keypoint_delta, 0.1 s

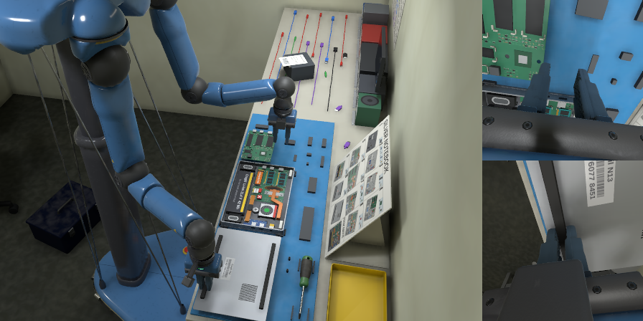R -114 1216 819, 0 100 0, 98 0 -20, 12. L 135 1168 1409, 0 100 0, 98 0 -20, 32. Base. Camera 1259, -1 67 74, 100 1 0

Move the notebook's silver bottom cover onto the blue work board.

R500500500486500503514500497 L500500500 B500500500
